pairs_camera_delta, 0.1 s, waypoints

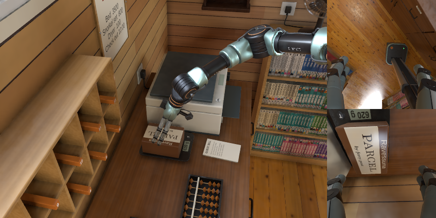R -7 72 1244, -35 64 68, -23 65 -73, 126, tips 0 -81 142, 12 80 143, -12 79 144. L 603 325 460, 4 76 65, -53 -53 66, 126, tips 0 75 145, 12 -74 147, -12 -74 147. Camera 1026, -3 -76 -65

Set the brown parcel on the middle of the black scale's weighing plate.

R: position x=-4 y=+1 z=-3 rotation rx=-0.4 ry=-0.6 rz=+0.4 thumb thumb_x=+0 thumb_y=+0 thumb_z=+0 index index_x=+0 index_y=-1 index_z=+0 middle middle_x=+0 middle_y=+0 middle_z=+0 | L: position x=+1 y=-1 z=+1 rotation rx=+0.0 ry=-0.1 rz=+0.1
